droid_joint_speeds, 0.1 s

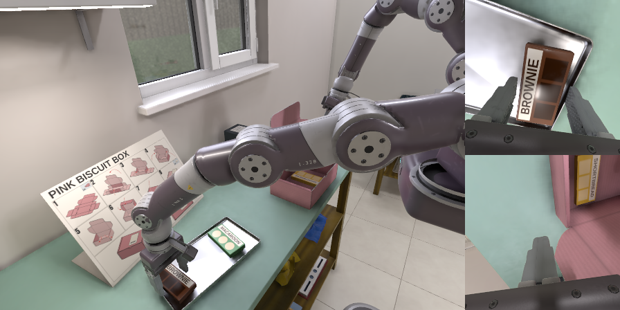R joints 28 37 25 93 47 24 -69, 471 -330 180, 25 20 -95, 1 98 21, 0. L joints 29 98 -6 36 0 52 -29, 540 458 28, -1 0 -100, -2 100 0, 69. Torso joints 829. Base. Camera 115 655 600, 59 -66 -47, -77 -63 -8

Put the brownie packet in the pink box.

[0.00, 0.00, 0.00, 0.00, 0.00, 0.00, 0.00, 0.98, 0.00, 0.05, -0.03, -0.07, 0.00, 0.06, 0.00, 0.30, 0.000, 0.000, 0.000, 0.00]
